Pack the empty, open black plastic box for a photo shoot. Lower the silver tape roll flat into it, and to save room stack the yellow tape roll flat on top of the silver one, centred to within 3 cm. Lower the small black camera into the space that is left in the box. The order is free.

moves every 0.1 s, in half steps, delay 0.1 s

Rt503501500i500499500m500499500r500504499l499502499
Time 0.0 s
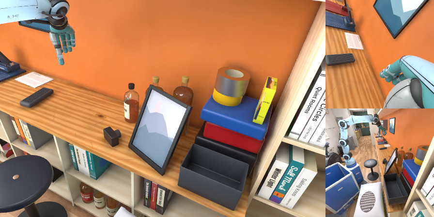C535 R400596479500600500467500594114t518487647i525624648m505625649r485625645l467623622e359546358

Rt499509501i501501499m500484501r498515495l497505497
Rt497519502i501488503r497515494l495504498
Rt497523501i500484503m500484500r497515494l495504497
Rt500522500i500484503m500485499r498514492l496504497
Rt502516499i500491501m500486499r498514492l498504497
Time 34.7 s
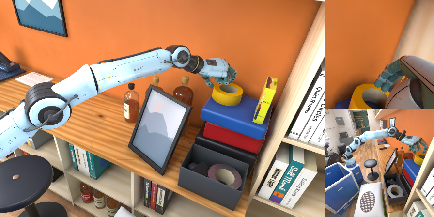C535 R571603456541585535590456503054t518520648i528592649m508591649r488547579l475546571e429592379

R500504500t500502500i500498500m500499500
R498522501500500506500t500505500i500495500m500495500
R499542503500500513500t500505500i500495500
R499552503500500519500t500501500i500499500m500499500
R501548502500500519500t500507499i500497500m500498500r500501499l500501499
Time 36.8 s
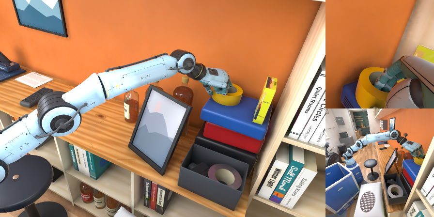C535 R571615457527590534595470503026t518534648i528577650m508577649r488548579l474547571e434600381

Ri500501500m500496501
Ri500501500m500499500
Rt500511497i499496499m500497498r500500499l501500499
Rt501521494i499491498m499493496r500500496l501500497
Rt502528491i498488497m499489495
R497494499t503525492m499488495r500500496l501500497
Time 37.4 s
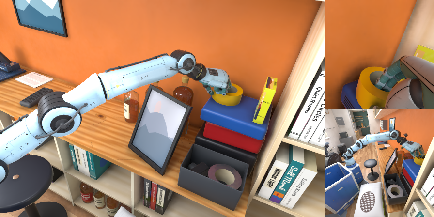C535 R571615457527590534595470503021t518537647i528577649m507574649r488548576l475547569e434601381

R487472492i499488496r500500497l501501497
R475448481m500487495r500500497
R461426458501502497500t502524492r500501497l500500497
R453422433501504496500r500501497l500500497
R455442405501506496500
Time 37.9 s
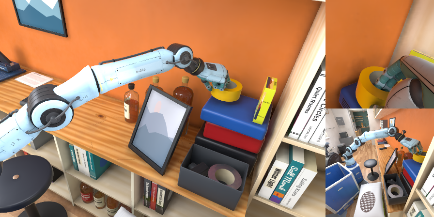C535 R566607453528590535595470502020t518537648i528576649m508574649r488548571l475548564e430593378

R459466385499508496500r500501497l500501497e419382423
R468496374499506496500
R473512370499506496500
R479522368r499501498l500501499
R481528370499504498500
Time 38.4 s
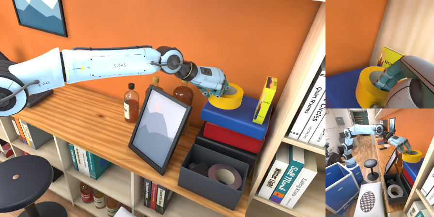C535 R559603427532589533594467498020t518537648i528576649m508573649r489550568l474549561e414570362

R486542372500504500500
R490552377500504500500
R501572391498504501500
R509588405498504501500
R518606425499504503500
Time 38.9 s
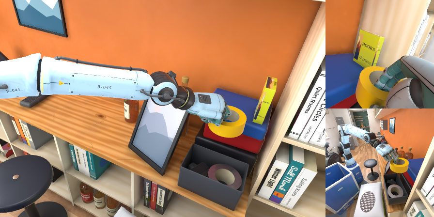C535 R557614400534588532594466495020t518537648i528576649m508573649r488550567l474550560e406561349

R524616444
R529622466499500504500
R533624479499500504500
R533610492
R528594497501500502500
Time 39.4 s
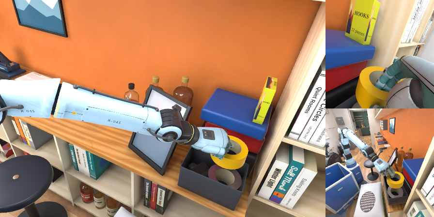C535 R562640391531590532595469494020t518537648i528576649m508573649r488550567l474550560e413567346

R519558500
hold
hold
hold
hold
R500522500
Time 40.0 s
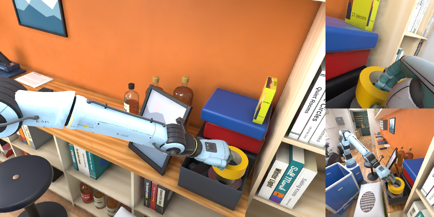C535 R565650391530590532595470494020t518537648i528576649m508573649r488550567l474550560e419573347

R500546500
R500568500
R500568500t503525492r500501500
R500558500
R498544501
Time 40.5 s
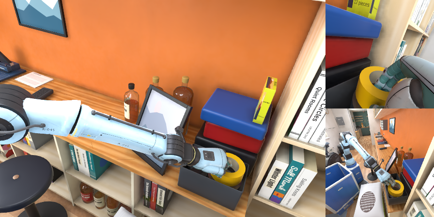C535 R566662391530590532595470494020t518537648i528576649m508573649r488551567l474550560e422577348

R498524501
hold
hold
hold
R500502500t502518494i499491497m499491496
R500500500t500506498i500497499m499497499
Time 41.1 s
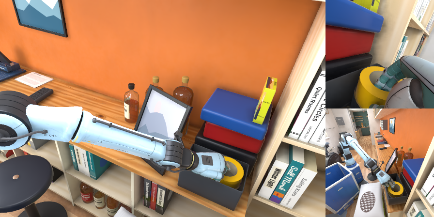C535 R565666391530590532595470494020t519537648i528576649m508574649r488551567l474550560e422582348

Rt500499500i500501500m500501500
R501498502500500500500
Rt500499500
Ri500501500m500501500
R500500500t500497500i500503500m500503500
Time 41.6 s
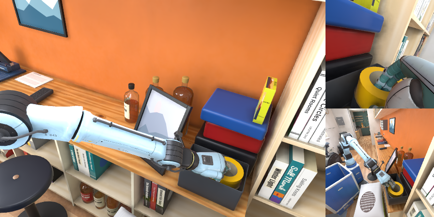C535 R565666391530590532595470494025t519535648i528578649m508576649r488551567l474550560e422582348

Rt500493500i500507500m500508500r500499502l501498502
Rt499492500i500508500m500508500r500496504l500499504
Ri500505500m499506500r500498507l501497505
R500490500t499499500i500501500m499501500r500499504l501499506
R500470500t500497500i500503500m499503500r500500503l500500504
R499446498t500494500i500506500m500506500r500500502l500500504
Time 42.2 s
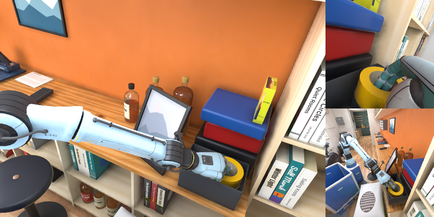C535 R566665391530590532595470494041t518527648i528586649m508584649r488548573l474547566e422581348

R499420496t500490500i500509500m500510500r500500502
R493410483t500489500i500510500m500511500r500500502
R481406460t500489500i500511500m500511500r500500502l501500501
R468418435t500489500i500511500m500511500r500500503l501500501
R459430417t500489500i500511500m500511500
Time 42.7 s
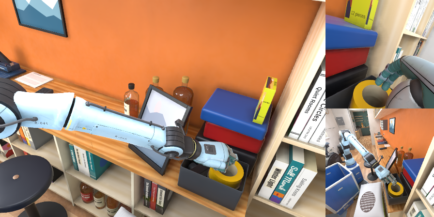C535 R564650388531590532595470494066t518514648i528599649m507598649r488548576l474547570e418572346

R454440408t500489500i500511500m500511500e442454456
R452446402t500489500i500511500m500511500
R452448402t500489500i500510500m500510500
R452450402t500489500i499505501m500510500
R456452409t500491499i500507500m500509500
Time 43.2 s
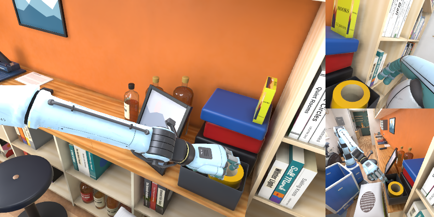C535 R555636369531589532595470494102t518497648i529618649m508615649r488548578l475547571e405563337

R462458420t500494499
R473470442i500503499
R483484468
hold
hold
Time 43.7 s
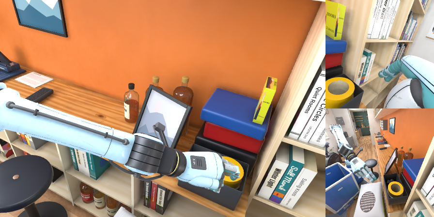C535 R547628353531590532595470494114t518487647i528623649m508624650r488548578l475547571e396559331

hold
hold
hold
hold
hold
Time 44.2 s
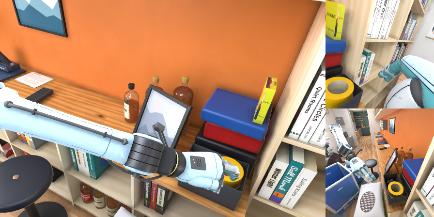C535 R547628353530590532595470494114t518487647i528623649m508624650r488548578l475547571e396558331

hold
hold
hold
hold
hold
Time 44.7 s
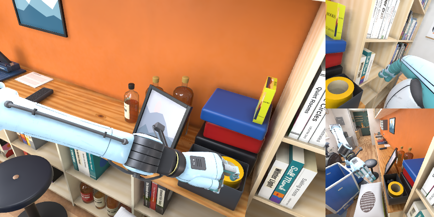C535 R547628353530590532595470494114t518487647i528623649m508624650r488548578l475547571e396558331

done
